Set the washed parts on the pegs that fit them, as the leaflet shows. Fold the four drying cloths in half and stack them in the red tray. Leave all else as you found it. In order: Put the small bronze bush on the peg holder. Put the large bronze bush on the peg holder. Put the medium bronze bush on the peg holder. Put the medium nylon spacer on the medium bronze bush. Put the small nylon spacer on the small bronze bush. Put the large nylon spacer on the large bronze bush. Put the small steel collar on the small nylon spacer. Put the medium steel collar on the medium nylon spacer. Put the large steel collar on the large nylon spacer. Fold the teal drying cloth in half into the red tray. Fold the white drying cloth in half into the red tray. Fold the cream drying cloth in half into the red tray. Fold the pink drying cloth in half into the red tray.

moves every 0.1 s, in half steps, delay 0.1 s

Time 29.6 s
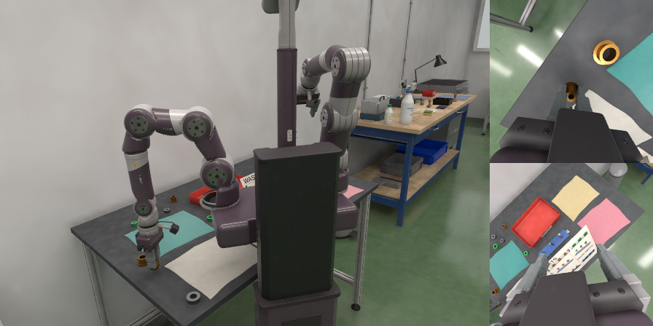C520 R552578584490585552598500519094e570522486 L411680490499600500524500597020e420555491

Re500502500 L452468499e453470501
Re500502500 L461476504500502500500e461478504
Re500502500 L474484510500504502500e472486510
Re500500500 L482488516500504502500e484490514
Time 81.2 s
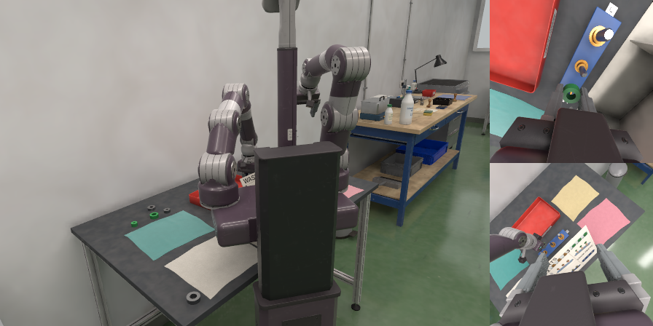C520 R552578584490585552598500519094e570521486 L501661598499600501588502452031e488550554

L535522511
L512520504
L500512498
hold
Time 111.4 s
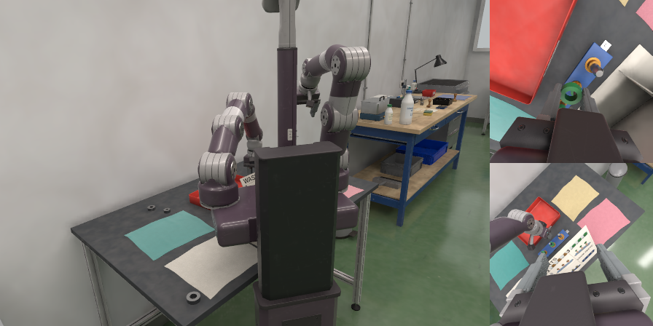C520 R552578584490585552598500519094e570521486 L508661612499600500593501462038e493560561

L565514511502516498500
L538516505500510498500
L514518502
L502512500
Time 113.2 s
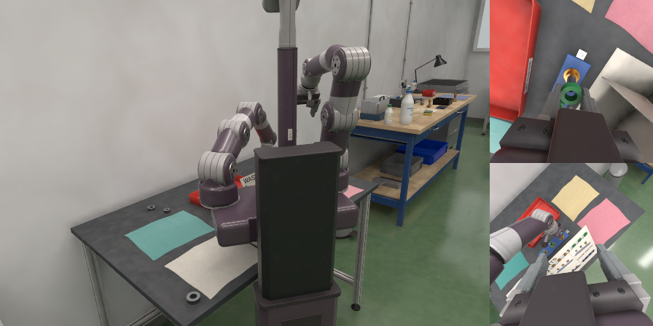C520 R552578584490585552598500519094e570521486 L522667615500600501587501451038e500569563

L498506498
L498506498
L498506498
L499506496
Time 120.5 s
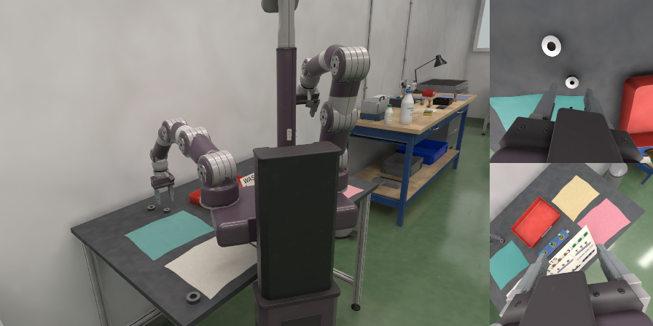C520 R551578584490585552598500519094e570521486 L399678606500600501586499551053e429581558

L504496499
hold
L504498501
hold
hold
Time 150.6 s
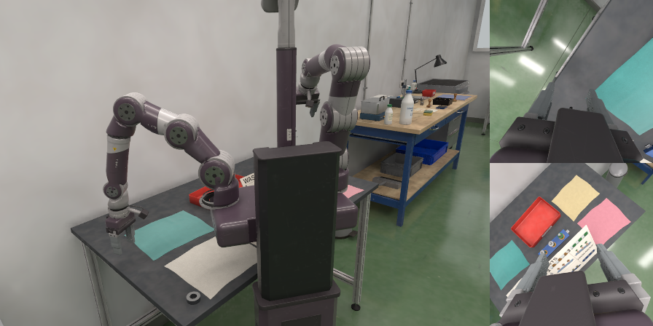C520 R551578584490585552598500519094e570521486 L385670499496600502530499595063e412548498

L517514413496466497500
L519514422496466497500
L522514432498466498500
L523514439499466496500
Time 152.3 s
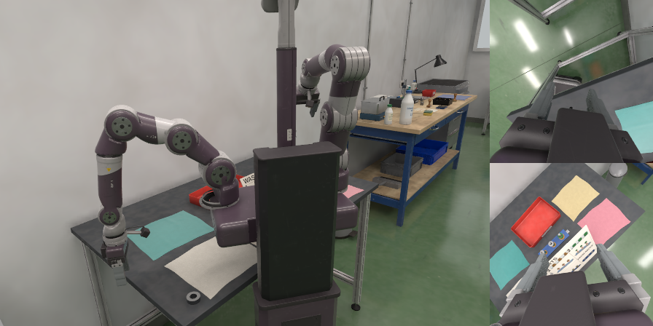C520 R551578584490585552598500519094e570521486 L393677469500600500481500598063e412553475

L503498505
hold
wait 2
B500497502
B501487509
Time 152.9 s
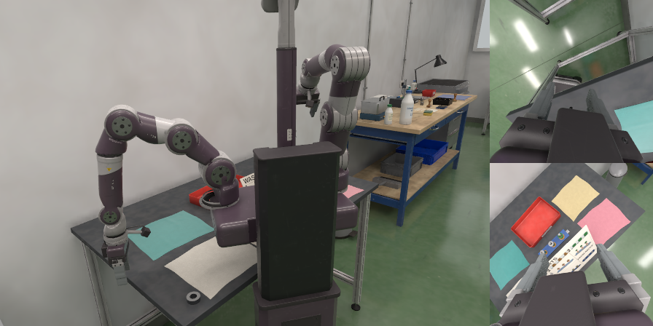C520 R551578584490585552598500519094e570521486 L393677470500600500481500598063e412553475

B503473520
B505459530
L512492504 B507448537
B508441542
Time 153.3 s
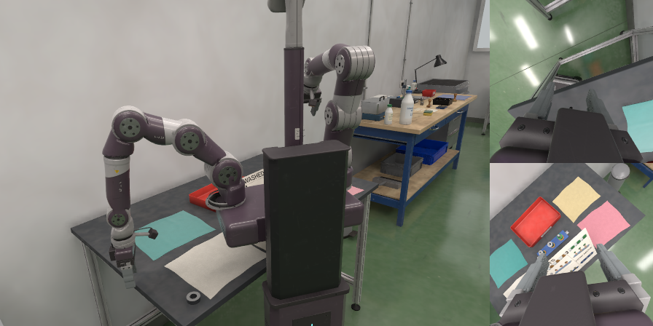C520 R555578587488585552597500524094e579521492 L403677466500600500476500597063e422552473

B509438545
B508439545
B508444541
B506453535
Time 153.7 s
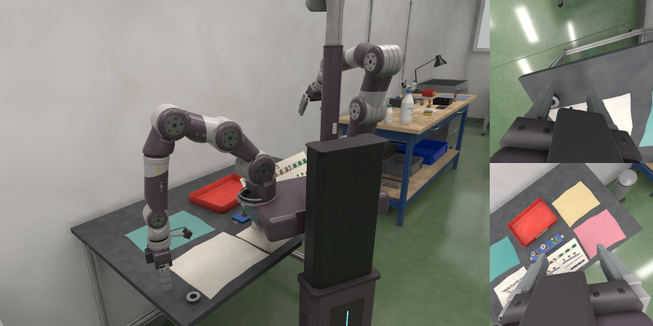C520 R568578600481585550593500536094e602521508 L432676461500600500464500593063e448553469

B504464526
B502478516
hold
hold
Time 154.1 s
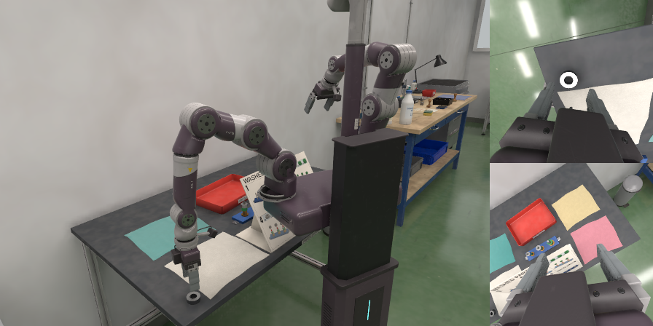C520 R574578609477585548590501543094e615521519 L450676459499600499457500590063e465553468

hold
hold
hold
hold
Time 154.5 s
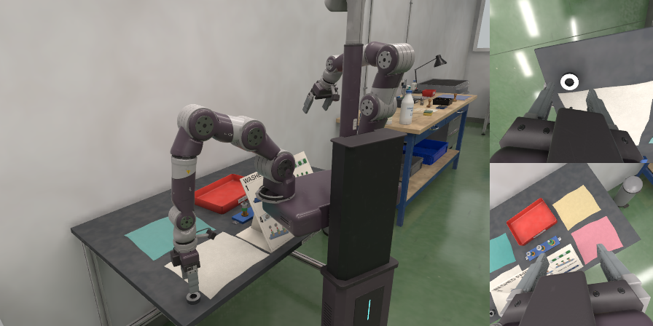C520 R572578608477585548590500543094e615521519 L448677458500600500457500590063e465553468

hold
hold
hold
hold
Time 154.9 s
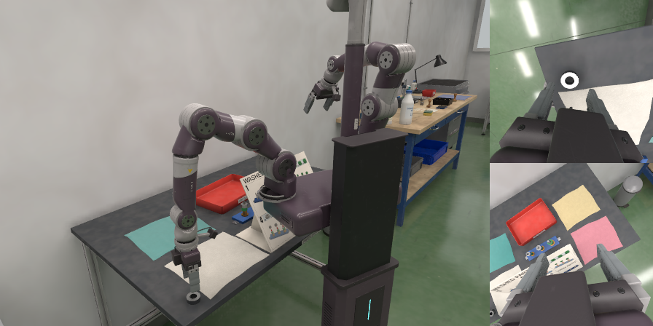C520 R573578608477585548590500543094e615521519 L449677458500600500457500590063e465553468

L502502500
L504508501
L504518499
L502528498500498498500
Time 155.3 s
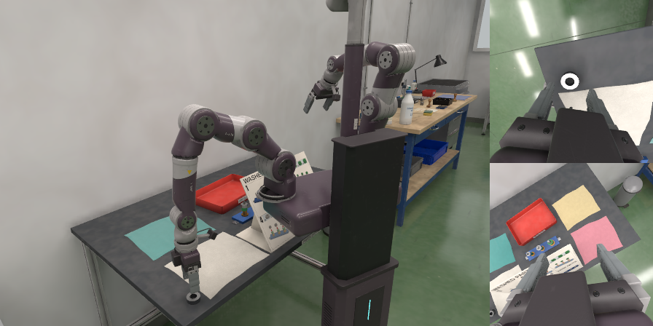C520 R573578608477585548590500543094e615521519 L449678458500600500457500590063e465553468

L502538498
L502542500
L504538501
L502532500
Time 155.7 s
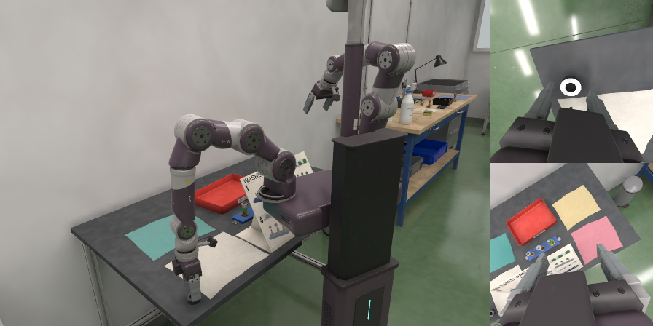C520 R573578608477585548590500543094e615521519 L449685458501600500456500590063e462560465

L502522502
L502514502
hold
hold
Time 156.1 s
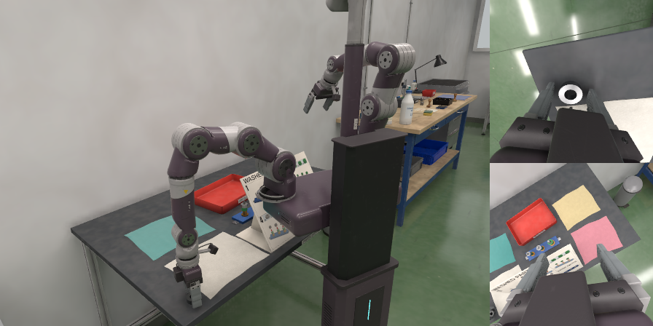C520 R573578608477585548590500543094e615521519 L449691458501600500456500590063e460565464

hold
L502498500500500500495
hold
L502498502500500500495
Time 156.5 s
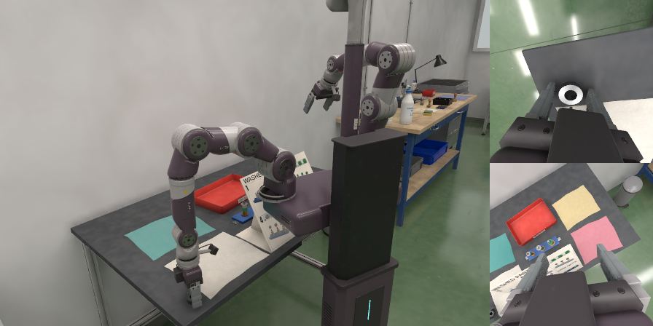C520 R573578608477585548590500543094e615521519 L450691457501600500456500590058e460565464

hold
L500498502500500500495
hold
L502498502500500502495
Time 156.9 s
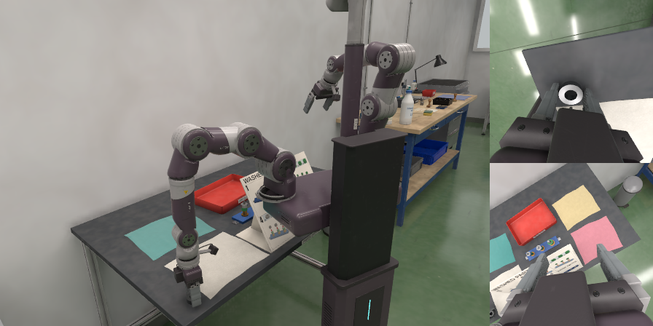C520 R573578608477585548590500543094e615521519 L450691457501600500456500590048e460565464

hold
L502498500500500500495
hold
hold
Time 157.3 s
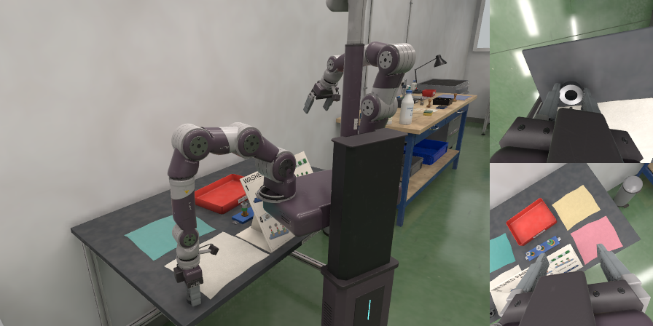C520 R573578608477585548590500543094e615521519 L450691457501600500456500590042e460565464

hold
L502500502500500500495
hold
hold
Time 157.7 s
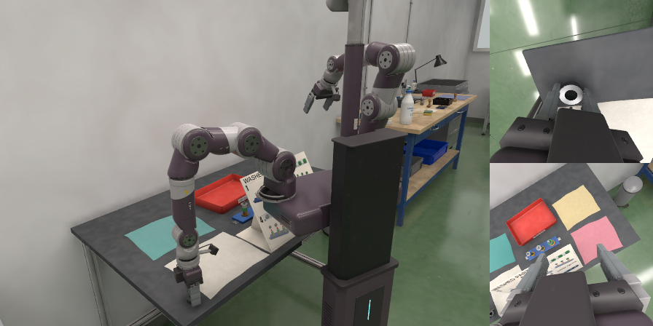C520 R573578608477585548590500543094e615521519 L450691457501600500456500590042e460565464

L502490502
L500478502
L494456501
L484440502
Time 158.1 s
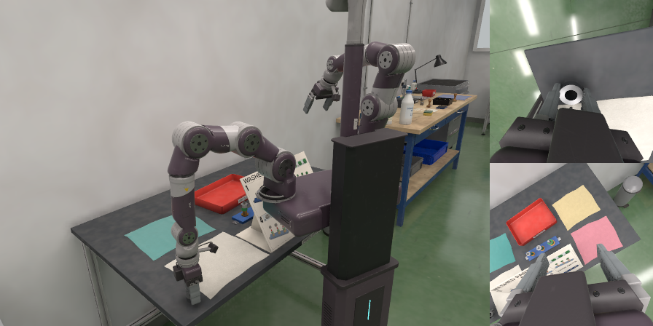C520 R573578608477585548590500543094e615521519 L449688457501600500456500590042e460564464

L467430507
L453432517500502500500
L450446535500510500500
L456462552500520500500
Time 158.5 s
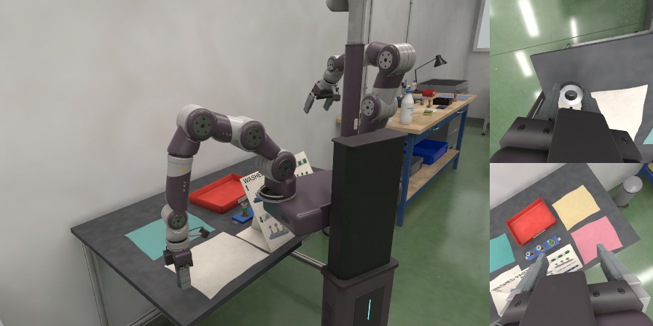C520 R573578608477585548590500543094e615521519 L442675460501600500457500590042e463554470

L460474567500530500500
L463482577500534500500
L463484586502534500500
L467484588502534500500
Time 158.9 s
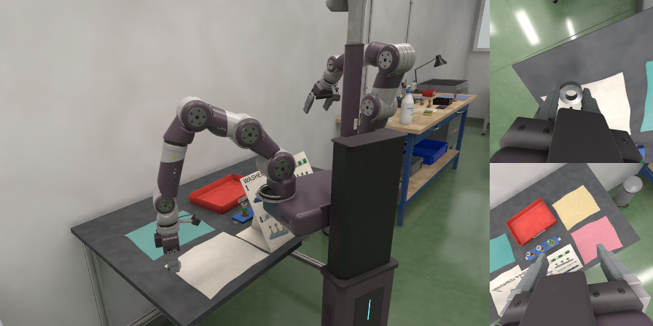C520 R573578608477585548590500543094e615521519 L433670474501600499477501597042e460550481

L473486589502534502500
L479488590502536502500
L487488591502536500500
L493488594502536500500
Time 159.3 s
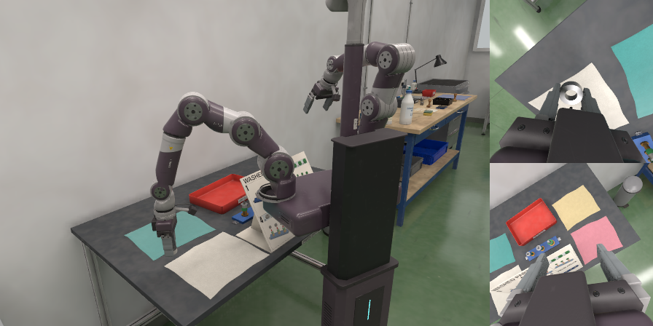C520 R573578609477585548590500543094e615521519 L428668492501600499502501600042e459548494

L501490593502534500500
L505492594502534500500
L507492594502536500500
L506492596502536500500
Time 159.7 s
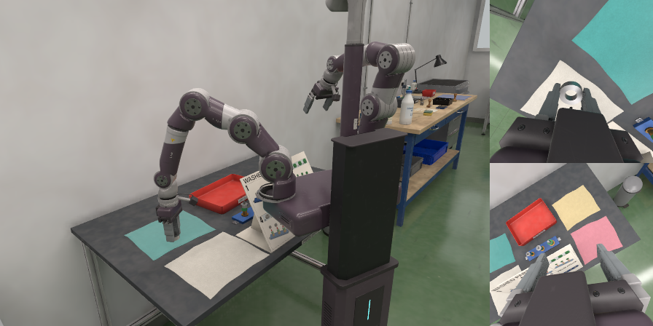C520 R573578609477585548590500543094e615521519 L428666511501600499526501596042e459547506

L511490594502536500500
L513490595502536500500
L515490591502536500500
L522492588502536498500
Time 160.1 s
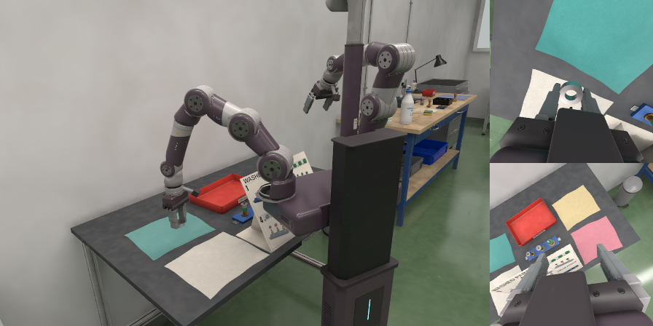C520 R573578609477585548590500543094e615521519 L429664531500600499550501587042e462547519

L530492585502536500500
L535492580502534500500
L543492577502534500500
L548494576502536498500
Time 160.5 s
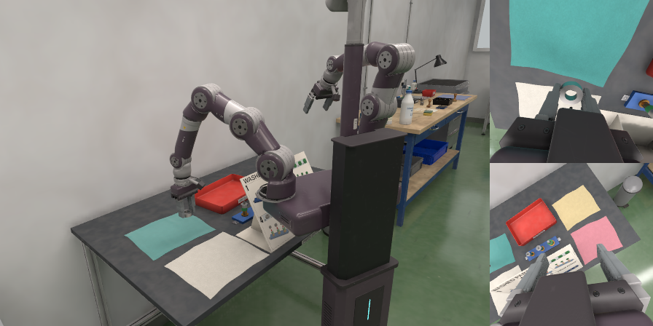C520 R573578609477585548590500543094e615521519 L435663548500600499570500572042e466547529

L550494576500536498500
L550494574500536500500
L552494572502536500500
L554494572502536498500
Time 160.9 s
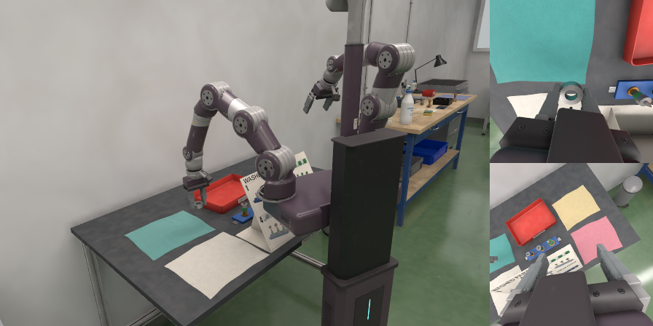C520 R573578609477585548590500543094e615521519 L445662564500600499586500551042e472547539

L557494569502536498500
L559494565502536500500
L566494564502534500500
L572494561502534498500
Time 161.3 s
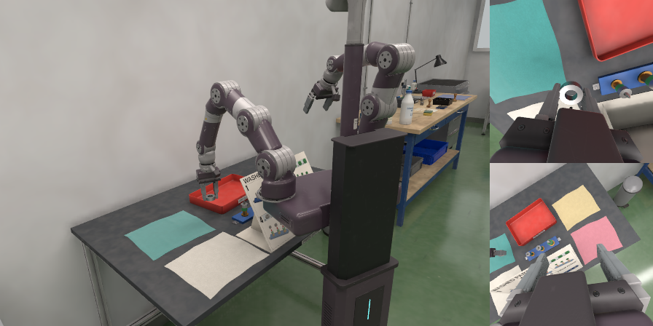C520 R573578609477585548590500543094e615521519 L457661578500600499596500528042e480547547

L575496557502534498500
L577496556500534498500
L579496554500532498500
L579496552502532500500
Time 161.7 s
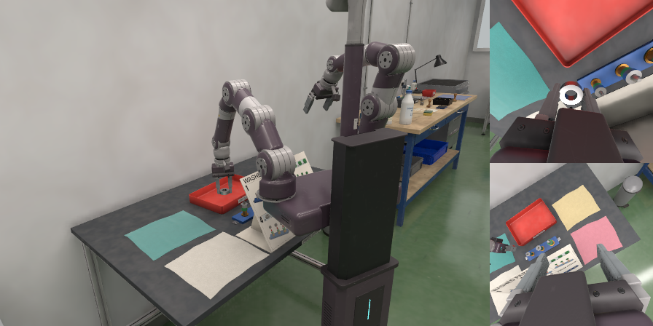C520 R573578609477585548590500543094e615521519 L472661590501600499600499505042e489547554

L580496550502534500500
L580498548502534498500
L582498546500532498500
L583500544500528498500
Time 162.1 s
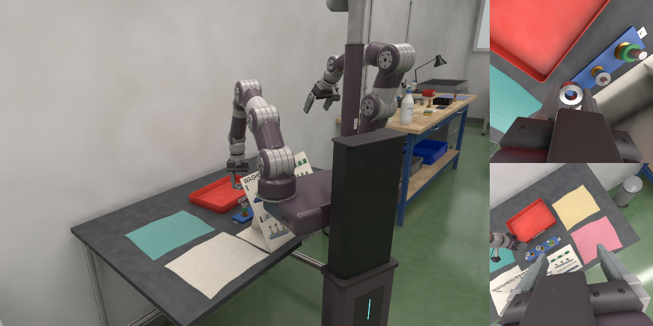C520 R573578609477585548590500543094e615521519 L489660600500600499598499481042e500548560

L585502541502526498500
L587504539502524498500
L588504537502524498500
L586506533500524498500
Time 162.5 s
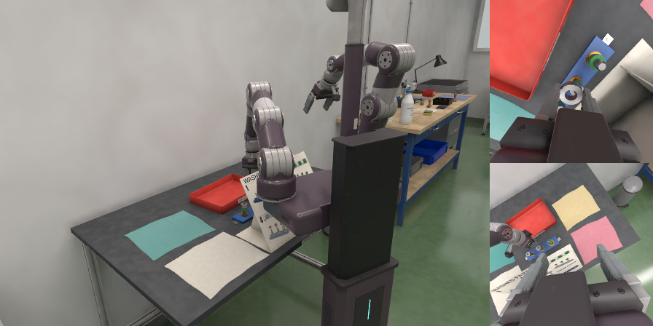C520 R573578609477585548590500543094e615521519 L506661609500600499593499464042e510551565

L577508529502520498500
L565512524502516500500
L538516514
L516518504
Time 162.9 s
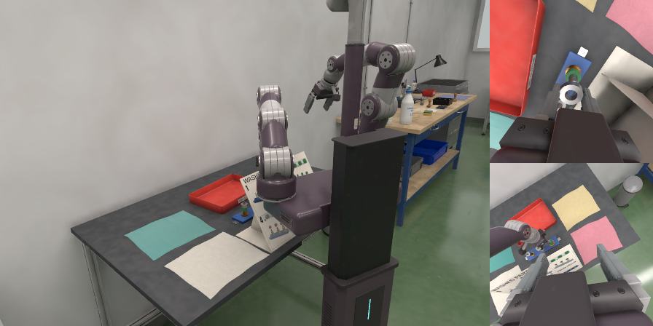C520 R573578609477585548590500543094e615521519 L521663615500600499587500451042e519555568

L502512500
L500504498500500498500
hold
hold
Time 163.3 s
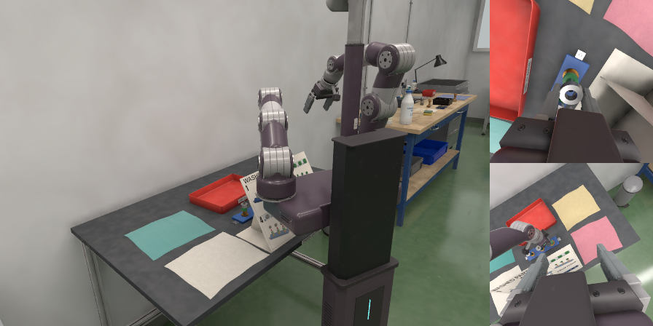C520 R573578609477585548590500543094e615521519 L522666616501600499587499451042e520557570

hold
hold
L499498496
L497498493
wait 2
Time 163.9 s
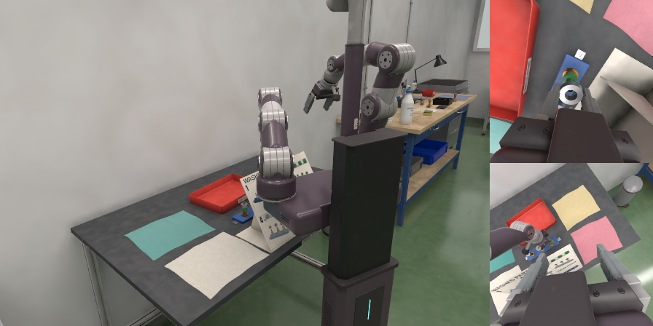C520 R573578609477585548590500543094e615521519 L522666615501600499587499451042e520557569

hold
L498500498
L498504498502500502500
L498508498
L498508498
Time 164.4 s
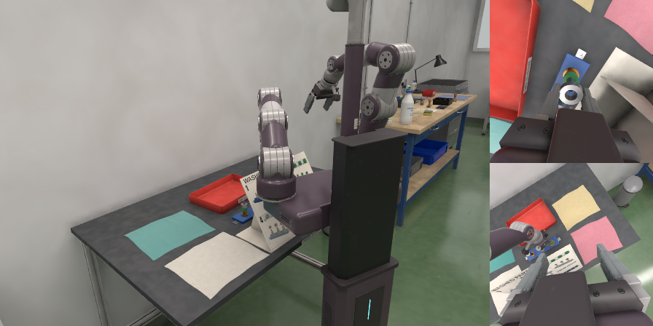C520 R573578609477585548590500543094e615521519 L522666615500600500587499451042e520557570

L498506498
L500504498
L501506496
L501508496
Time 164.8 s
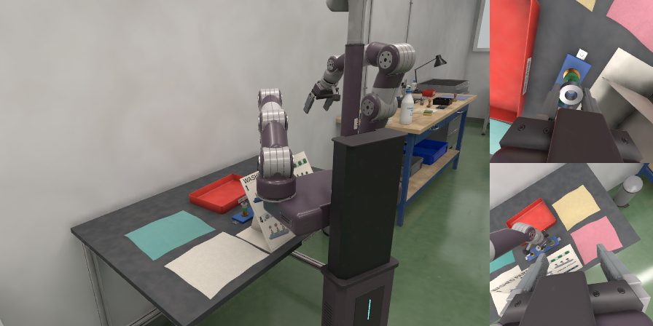C520 R573578609477585548590500543094e615521519 L521668615500600500587500451042e520558570

L500508498
L500508498
L500510498
L498512498
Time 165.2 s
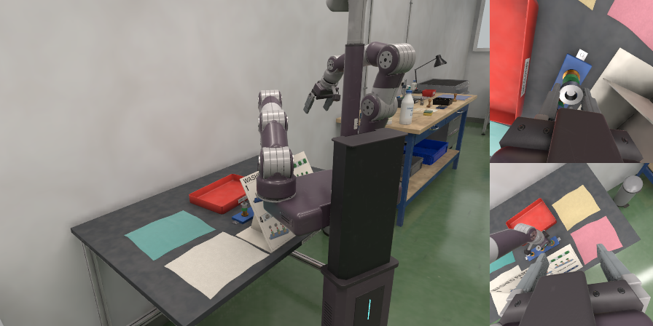C520 R573578609477585548590500543094e615521519 L522670615500600500587500451042e520560571

L500516498
L500520498
L500520498
L500516498
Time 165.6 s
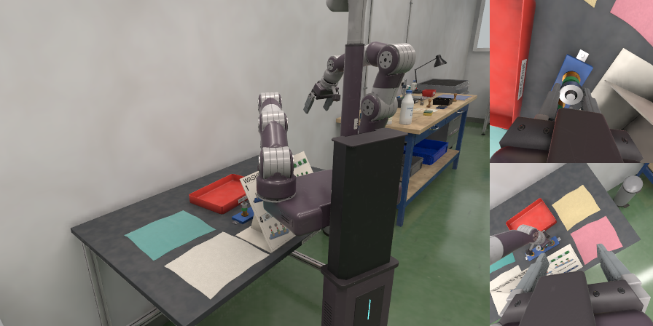C520 R573578609477585548590500543094e615521519 L522674615500600500587500451042e520563572

hold
L499502496
hold
hold
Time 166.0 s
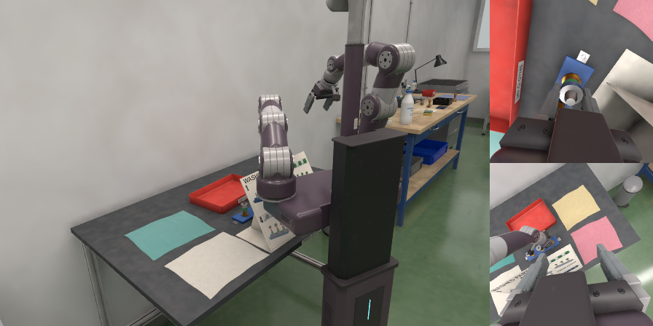C520 R573578609477585548590500543094e615521519 L521677615500600500587500451042e520564573

L500498498500500500521
hold
hold
hold
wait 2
